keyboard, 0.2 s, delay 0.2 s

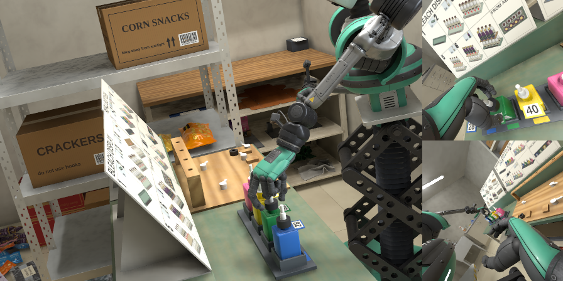R 287 524 1657, 45 1 -89, -89 1 -45, 51, tips 15 14 124, 24 80 126, 6 80 125, -10 40 66, -21 39 60. L 47 577 1090, -2 100 0, 91 2 41, 45, tips 15 -17 125, 24 -76 125, 6 -77 126, -10 -40 66, -22 -39 59. Base. Camera 707, -6 34 94, 99 17 0

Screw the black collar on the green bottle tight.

R> x1 L> a3 s3 i1 q24 x1
